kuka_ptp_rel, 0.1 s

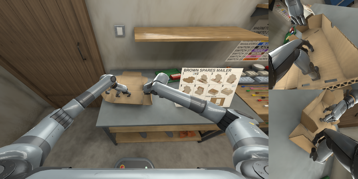R joints 40 47 -54 104 48 -62 -30, 597 -132 858, 35 -36 -86, 21 93 -30, 0, tips 18 35 106, 24 51 106, 6 45 63, -14 43 56. L joints 40 32 -40 76 79 -66 -53, 605 90 806, 0 -3 -100, -15 99 -3, 39, tips 17 -7 110, 27 -81 113, 6 -44 75, -13 -41 67. Torso joints 668. Base. Head 0 48. Camera 122 0 1422, 67 0 -74, 0 -100 0

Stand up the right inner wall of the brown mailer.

R: PTP_REL {A1 2.02, A2 -1.30, A3 -0.96, A4 -0.20, A5 -0.42, A6 -2.83, A7 0.61}
R: SET_thumb({thumb_x 0.0, thumb_y 1.3, thumb_z 0.0})
R: SET_index({index_x 0.0, index_y -1.0, index_z -0.9})
L: GRIP(49.0)
